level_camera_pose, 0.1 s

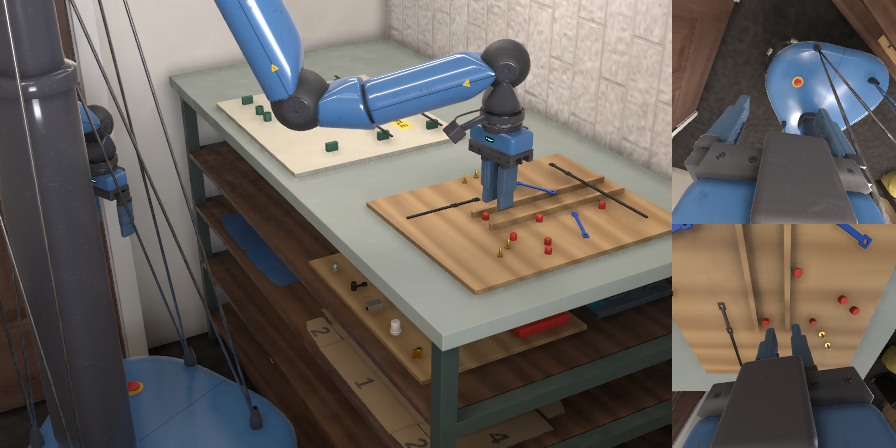R 239 664 1350, 0 100 1, 59 1 -81, 22. L -504 880 1722, 0 100 0, 79 0 -62, 94. Base. Camera 1508, -2 46 89, 100 4 0
R560666587500600501559501419022 L374720681500600500579500438094 B500500500

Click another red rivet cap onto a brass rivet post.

R564668580500600500559500419022
